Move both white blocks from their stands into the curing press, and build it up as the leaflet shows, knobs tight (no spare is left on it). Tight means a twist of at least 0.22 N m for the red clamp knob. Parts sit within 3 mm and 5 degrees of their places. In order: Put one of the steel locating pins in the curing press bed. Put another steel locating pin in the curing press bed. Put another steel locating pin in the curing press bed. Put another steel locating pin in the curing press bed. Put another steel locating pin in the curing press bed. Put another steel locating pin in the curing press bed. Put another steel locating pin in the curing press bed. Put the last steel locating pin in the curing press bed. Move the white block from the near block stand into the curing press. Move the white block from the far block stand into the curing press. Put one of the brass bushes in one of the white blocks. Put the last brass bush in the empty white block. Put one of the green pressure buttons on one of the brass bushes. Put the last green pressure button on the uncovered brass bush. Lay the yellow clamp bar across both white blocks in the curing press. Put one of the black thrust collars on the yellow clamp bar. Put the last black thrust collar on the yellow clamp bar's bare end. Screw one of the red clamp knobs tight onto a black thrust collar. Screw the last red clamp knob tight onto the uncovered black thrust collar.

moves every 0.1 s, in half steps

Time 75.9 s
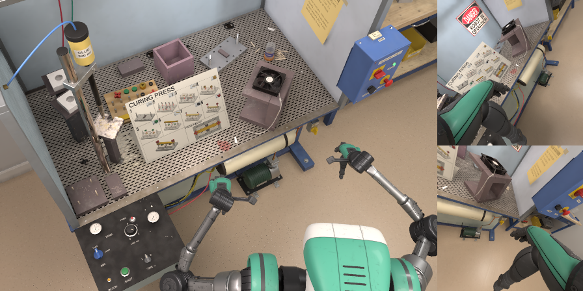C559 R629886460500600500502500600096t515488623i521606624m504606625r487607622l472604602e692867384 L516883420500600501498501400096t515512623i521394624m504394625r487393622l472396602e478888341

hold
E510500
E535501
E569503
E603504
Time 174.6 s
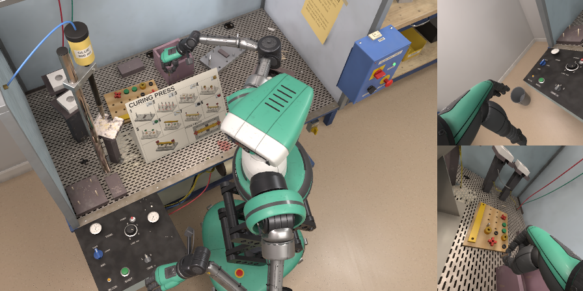C559 R457900583494600500400494497000t515536624i516555626m506545563r490543556l478542551e562839559 L470876342499600500598501518096t515512623i521394624m504394625r487393622l472396602e557879320

R607500555497510500500e572516468
R604504555499510498500e563516467
R603508558502510499500t502510497i502489496
R602514559500510500500t501506499i501493498
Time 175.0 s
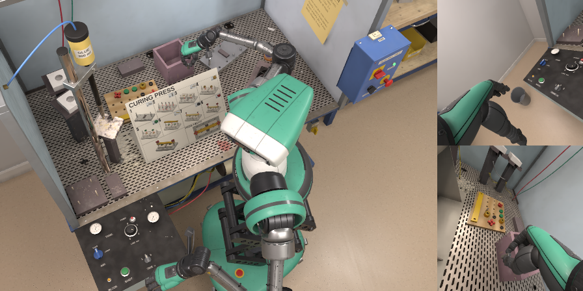C559 R479901595494600500400494504000t515536624i516555626m506545563r490543556l478542551e576843552 L470876342499600500598501518096t515512623i521394624m504394625r487393622l472396602e557880320

R600518560500510500500t502504499i501494498m500500501r500500501l501500501
R599522562499508498500m500500502l501499502
R596526561499508498500i501494498r500500502
R594530563500510500500t501506498i501495498
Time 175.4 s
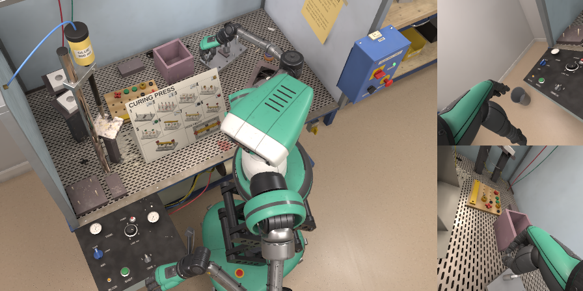C559 R499905607494600500401494510000t516535624i516555626m506545565r490542557l478541552e583847547 L470876342499600500598501518096t515512623i521394624m504394625r487393622l472396602e557880320

R591536565502510499500
R587542566500510497500
R574548563499508498500t500506498i501494498m500499501
R561552559500506500500t500507498i501492498m500499500
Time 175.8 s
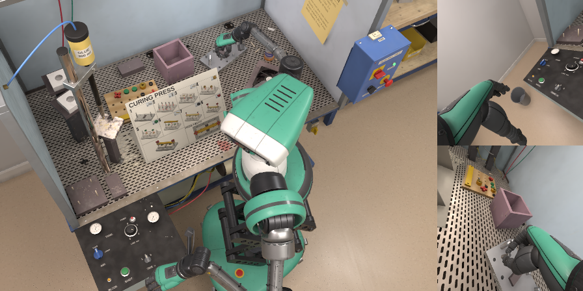C559 R516914620494600500402494517000t516535624i516555625m506545565r490542558l478541553e582853547 L470876342499600500598501518096t515512623i521394624m504394625r487393622l472396602e557880320

R542548548502504499500t500509497i501491497m500500499r500500499l500500499
R525540537502504499500t501510497i501490496m500501498r500500498l500501499
R509532524t502511497i502489496r500501498
R500524516t502512496i502488495l500501499
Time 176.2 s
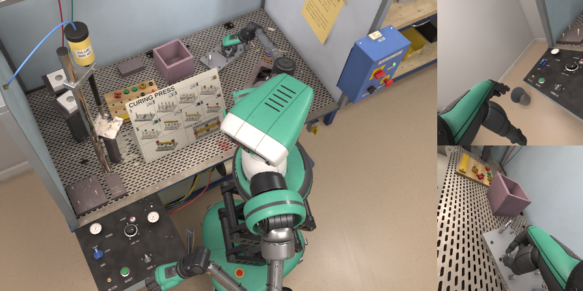C559 R522923628494600500402494519000t515536624i516555625m506545564r490543557l478542552e576858550 L470876342499600500598501518096t515512623i521394624m504394625r487393622l472396602e557880320

R499514508t501508497i501492497m500500499
R499506506t501505499i501495499
R501502502m500499501r500499501l501499501
Rm500499502
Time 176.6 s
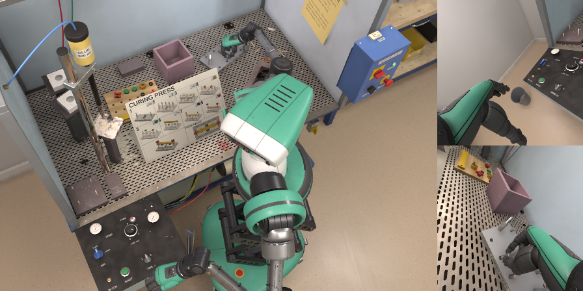C559 R522925630494600501402494519000t515535624i516556626m506545563r490543556l478542551e574860551 L470876342499600500598501518096t515512623i521394624m504394625r487393622l472396602e557880320

Ri501494498r500499502l501499502
hold
hold
R500504497
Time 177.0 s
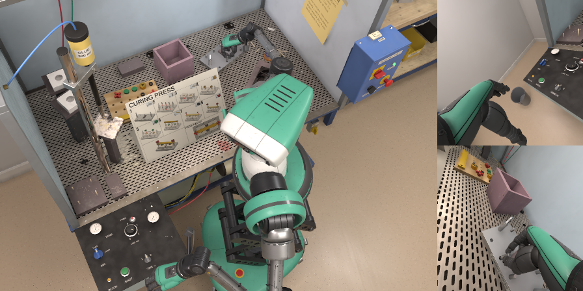C559 R522925630494600501402494519000t516535624i517555626m506544565r490542559l479541553e574860550 L470876342499600500598501518096t515512623i521394624m504394625r487393622l472396602e557880320

R499508496
R497510497
R496508501
R497508503
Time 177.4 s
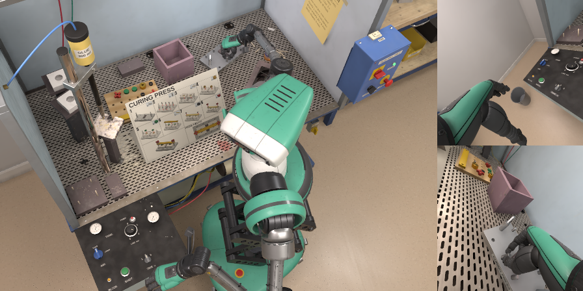C559 R521926629494600501402494519000t516535624i517555626m506544565r490542559l479541553e573860550 L470876342499600500598501518096t515512623i521394624m504394625r487393622l472396602e557879320

R498508501
hold
Rt500504499i501495499m500500501
Rt499504499i500495499
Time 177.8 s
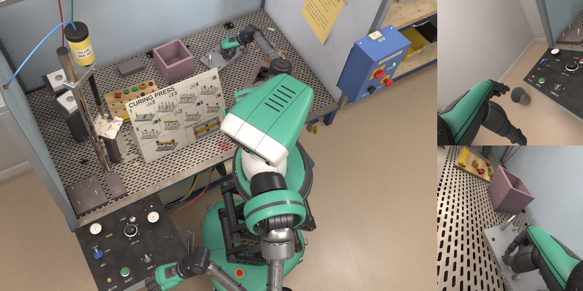C559 R521928629494600501402494519000t516539624i517551625m506544565r490542559l479541553e573861550 L470876342499600500598501518096t515512623i521394624m504394625r487393622l472396602e557880320

Rt499499501i499501501m500499509r500498507l500498506
Rt499502501i499500501
Rt500504500r500499506
Rt500505500r500500502
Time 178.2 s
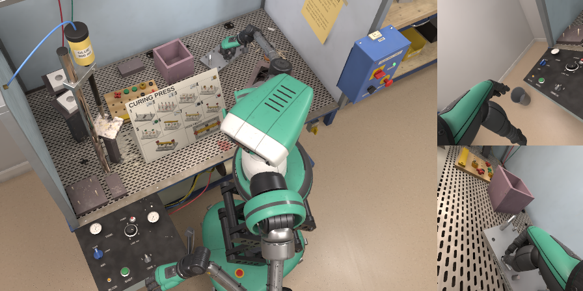C559 R521928629494600501402494519000t515539625i517552626m506543574r490540565l478539559e573861550 L470876342499600500598501518096t515512623i521394624m504394625r487393622l472396602e557880320

Rt500501500i500504501
Rt499487503i499514503
Rt499469502i497534502
Rt501461500i499543499
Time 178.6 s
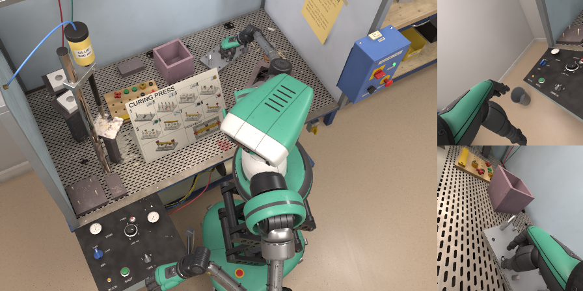C559 R521928629494600501402494519024t514519628i515574629m506543574r490540566l478539559e573861550 L470876342499600500598501518096t515512623i521394624m504394625r487393622l472396602e557880320

Rt501462495i500539495
hold
Rt500487497
hold
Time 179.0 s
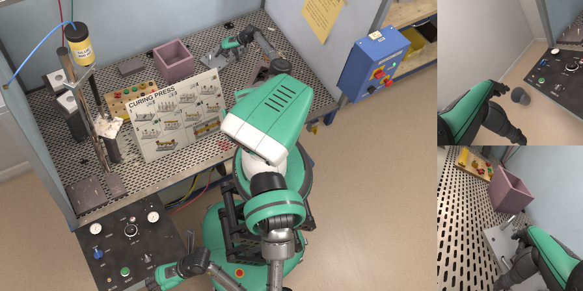C559 R521928629494600501402494519069t515488623i515601625m506543574r490540566l478539559e573861550 L470876342499600500598501518096t515512623i521394624m504394625r487393622l472396602e557880320

hold
R493496516503504497500t500501500i499500500
R487492531507510497500t500506501i500495500
R490492529515518493500t500512501i500490500
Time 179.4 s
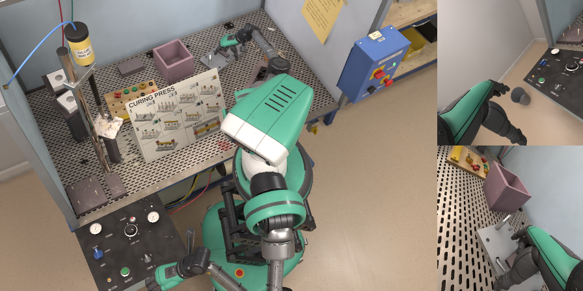C559 R520927633496600504403495523063t515492624i515597626m506543574r490540566l478539559e571860552 L470876342499600500598501518096t515512623i521394624m504394625r487393622l472396602e557879320

R501498514520524489500t500514500i500489497
R510502500523528487500t500513495i500489490
R512504493524528488500t500512489i501488483
R513508487524528488500t500512484i501490486e537424488
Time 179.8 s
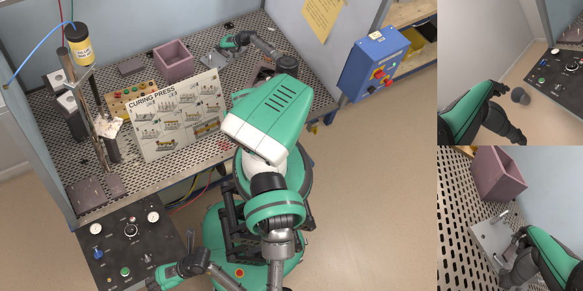C559 R522927634507598519409498541036t516510616i516579612m506543574r490540566l478539559e579855548 L470876342499600500598501518096t515512623i521394624m504394625r487393622l472396602e557879320

R513512484524528488500t500510487i501491492e511392507
R516514487521524488500t501512493i501490498e485388517
R509514485513516494500t501510498i501489500e470412520
R503512487t502511499i501495500e471448515
